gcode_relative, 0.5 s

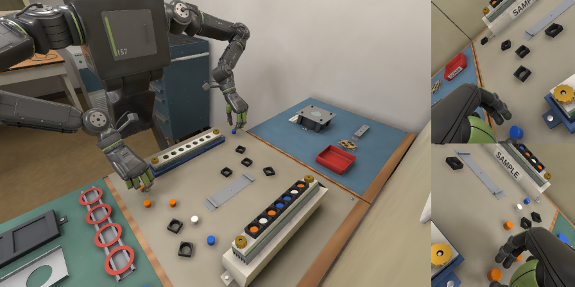R 400 -183 32, -1 0 -100, 96 28 -1, 25, tips 15 27 124, 24 67 125, 6 67 125, -10 40 66, -21 39 60. L 356 268 45, 0 0 -100, -100 0 0, 25, tips 15 -27 124, 24 -67 126, 6 -67 125, -10 -40 66, -22 -39 60. Base. Camera 870 -289 520, -60 52 -61, 65 76 1

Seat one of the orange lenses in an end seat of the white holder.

T1 G91 G1 X0.9 Y0.2 Z-9.9 A-0.1 B-0.4 C0.1 S12.0
T1 M100 (thumb) 0.0 6.8 -0.5
T1 M100 (index) 0.0 -7.1 0.0
T1 M100 (middle) 0.1 -8.1 0.3
T1 M100 (ring) -1.0 0.0 -0.4
